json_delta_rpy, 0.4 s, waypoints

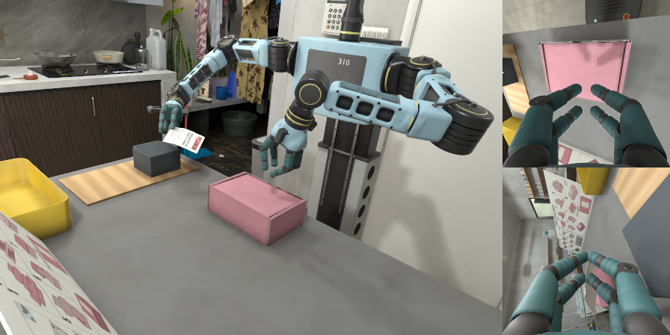R 462 -370 987, 70 67 -25, -18 -18 -97, 0, tips 18 -4 131, 19 8 131, -19 6 131, -19 -7 131. L 449 66 1001, -1 -34 -94, 1 94 -34, 11, tips 18 14 131, 19 -14 131, -19 -13 131, -19 14 131. Base. Camera 1070 519 1334, -70 -59 -40, -67 74 8

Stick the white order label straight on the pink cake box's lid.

{"right": {"position": {"x": 10.4, "y": 107.6, "z": 5.3}, "rotation": {"roll": 1.5, "pitch": -2.2, "yaw": 20.2}, "thumb": {"thumb_x": 0.0, "thumb_y": 2.5, "thumb_z": -1.2}, "index": {"index_x": 0.0, "index_y": -4.6, "index_z": -2.0}, "middle": {"middle_x": 0.0, "middle_y": -5.4, "middle_z": -2.5}, "ring": {"ring_x": 0.0, "ring_y": 4.8, "ring_z": -2.1}}, "left": {"position": {"x": -0.2, "y": -0.5, "z": -0.6}, "rotation": {"roll": 0.0, "pitch": -0.1, "yaw": 0.1}, "thumb": {"thumb_x": 0.0, "thumb_y": 0.2, "thumb_z": 0.1}, "index": {"index_x": 0.0, "index_y": 0.3, "index_z": -0.4}, "middle": {"middle_x": 0.0, "middle_y": -1.0, "middle_z": -0.2}, "ring": {"ring_x": 0.0, "ring_y": -0.1, "ring_z": -0.2}}, "base": {"forward": -0.1, "left": 0.0, "turn_left": 0.0}}
